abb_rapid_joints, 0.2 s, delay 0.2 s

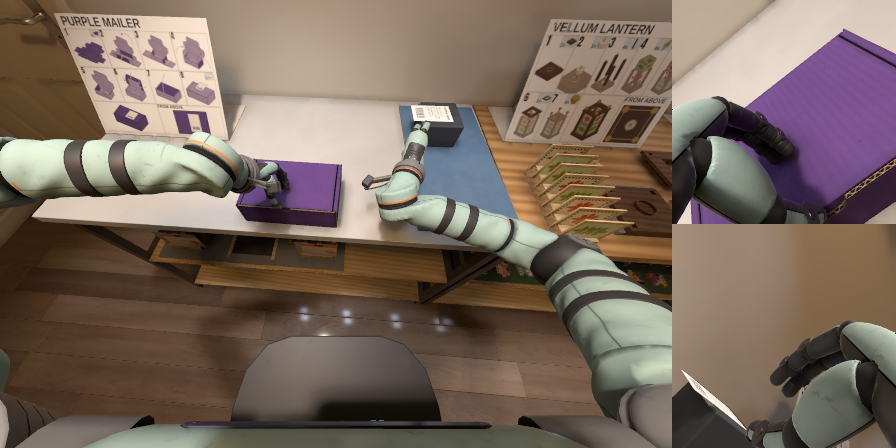R joints 54 41 -57 107 1 -115 125, 613 -194 929, 76 -37 -54, 49 -23 84, 31, tips 13 18 104, 18 61 105, 4 61 105. L joints 83 68 -77 127 71 -73 109, 480 124 890, -7 -20 -98, -100 8 5, 43, tips 13 -13 105, 18 -67 105, 4 -70 105. Torso joints 193. Base. Head 0 49. Camera 166 0 1296, 51 0 -86, 0 -100 0
T_ROB_R: MoveAbsJ [54.1,40.7,-57.3,106.9,0.9,-115.2,124.8], vmax, fine, tool0;
T_ROB_R: g_MoveTo 30.9;
T_ROB_R: Set_thumb [13.0,17.8,104.2];
T_ROB_R: Set_index [17.7,61.1,105.5];
T_ROB_R: Set_middle [3.6,61.4,105.2];
T_ROB_L: MoveAbsJ [83.0,68.1,-77.0,127.1,71.4,-73.3,108.8], vmax, fine, tool0;
T_ROB_L: g_MoveTo 43.5;
T_ROB_L: Set_thumb [12.9,-12.5,104.8];
T_ROB_L: Set_index [17.8,-67.1,105.4];
T_ROB_L: Set_middle [3.7,-70.1,104.7];
Set_torso [193.2];
Set_base [0.0,0.0,0.0];
Set_head [0.1,48.6];

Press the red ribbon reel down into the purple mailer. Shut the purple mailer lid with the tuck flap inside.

T_ROB_R: MoveAbsJ [55.7,39.3,-56.2,99.2,-1.3,-114.0,126.2], vmax, fine, tool0;
T_ROB_R: g_MoveTo 31.1;
T_ROB_R: Set_thumb [13.1,17.6,104.2];
T_ROB_R: Set_index [17.7,61.1,105.4];
T_ROB_R: Set_middle [3.7,61.7,105.2];
T_ROB_L: MoveAbsJ [83.5,67.4,-77.5,124.8,75.6,-72.4,106.0], vmax, fine, tool0;
T_ROB_L: g_MoveTo 52.7;
T_ROB_L: Set_thumb [13.0,-6.5,104.8];
T_ROB_L: Set_index [17.8,-72.1,105.4];
T_ROB_L: Set_middle [3.7,-72.1,105.7];
